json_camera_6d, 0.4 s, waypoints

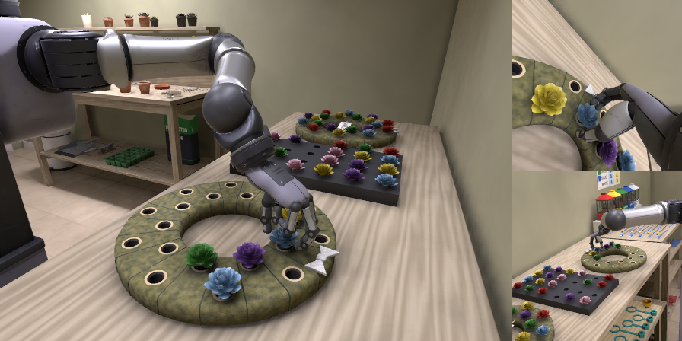R 46 95 451, 0 92 38, 81 23 -54, 45, tips 14 5 105, 21 63 106, 5 62 105, -8 35 50. Base. Camera 1177, 1 -92 -39
{"arm": {"position": [0.046, 0.095, 0.451], "rotation": [0.589, -0.309, 0.747, 0.808, 0.229, -0.542], "gripper": 0.045, "thumb": [0.014, 0.005, 0.105], "index": [0.021, 0.063, 0.106], "middle": [0.005, 0.062, 0.105], "ring": [-0.008, 0.035, 0.050]}, "base": [0.000, 0.000, 0.000]}

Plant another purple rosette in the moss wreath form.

{"arm": {"position": [0.051, 0.052, 0.441], "rotation": [0.574, -0.314, 0.756, 0.819, 0.223, -0.529], "gripper": 0.061, "thumb": [0.012, 0.002, 0.105], "index": [0.020, 0.075, 0.106], "middle": [0.005, 0.075, 0.105], "ring": [-0.008, 0.034, 0.055]}, "base": [0.000, 0.000, 0.000]}
